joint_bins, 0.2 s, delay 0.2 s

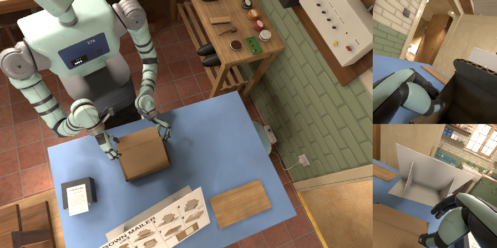R joints 39 7 -17 124 61 -149 120, 472 -84 1076, 19 33 -92, 92 -39 5, 42, tips 13 12 104, 18 67 105, 3 67 105. L joints 9 11 -30 109 -31 -54 145, 512 98 957, 78 -55 -28, -60 -80 -10, 0, tips 13 -31 104, 17 -43 106, 3 -42 104. Torso joints 307. Base. Camera 786 -56 2031, -25 26 -93, 55 83 8

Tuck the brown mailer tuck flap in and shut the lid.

146 136 111 99 139 147 117 151 128 128 128 128 128 128 128 128 128 128 128 128 129 128 128 128 0 128 128 128 128 128 128 128 128 128 128 128 128 128
